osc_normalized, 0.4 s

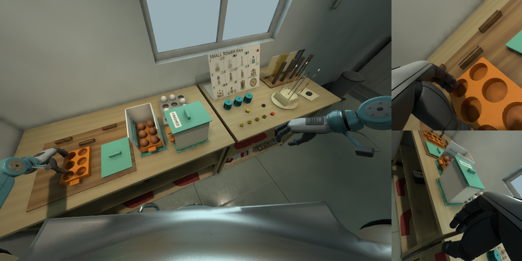R 340 -353 253, 3 2 -100, 51 86 3, 25, tips 15 27 125, 21 67 125, 5 67 125. L 382 623 63, 0 0 -100, -94 -34 0, 80, tips 15 1 125, 21 -94 126, 4 -94 125. Base. Head -3 55. Camera 110 -4 675, 57 -3 -82, -5 -100 0

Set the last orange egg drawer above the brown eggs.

[0.000, 0.000, 0.000, 0.000, 0.000, 0.000, 0.47, 0.000, 0.000, 0.000, 0.000, 0.000, 0.000, 0.000, 0.000, 0.000, 0.006, -0.006, -0.131, 0.000, 0.000, 0.000, -0.67, 0.000, 0.000, 0.000, 0.000, 0.000, 0.000, 0.000, 0.000, 0.000, 0.000, 0.000, 0.000, 0.000, 0.000]
